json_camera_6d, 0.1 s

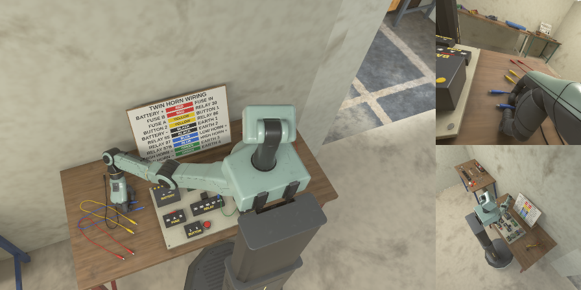R -410 282 1697, 26 56 78, -12 82 -55, 9, tips 23 36 128, 23 76 130, 8 52 89, -13 49 80. Base. Camera 1574, 3 -56 -83
{"arm": {"position": [-0.410, 0.282, 1.697], "rotation": [0.958, -0.049, -0.284, -0.122, 0.824, -0.554], "gripper": 0.009, "thumb": [0.023, 0.036, 0.128], "index": [0.023, 0.076, 0.130], "middle": [0.008, 0.052, 0.089], "ring": [-0.013, 0.049, 0.080]}, "base": [0.000, 0.000, 0.000]}

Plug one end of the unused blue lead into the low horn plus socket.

{"arm": {"position": [-0.409, 0.284, 1.699], "rotation": [0.957, -0.051, -0.285, -0.122, 0.823, -0.555], "gripper": 0.006, "thumb": [0.022, 0.039, 0.129], "index": [0.023, 0.072, 0.131], "middle": [0.008, 0.052, 0.089], "ring": [-0.013, 0.049, 0.079]}, "base": [0.000, 0.000, 0.000]}
